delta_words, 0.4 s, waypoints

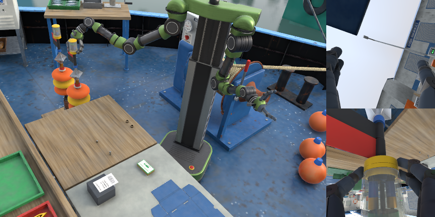R -554 1022 1860, -15 78 -60, 98 1 -22, 51, tips 0 -34 145, 12 35 146, -12 33 146. L 686 879 1194, 25 -59 -77, 18 81 -56, 126, tips 0 75 145, 12 -74 147, -12 -74 147. Base. Camera 2178, 6 63 78, 100 -10 0

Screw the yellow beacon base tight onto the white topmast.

R right 1 up 2 cw 11 close 15t500515496i500485498m500488498 L right 1 tipaway 1 B500500500
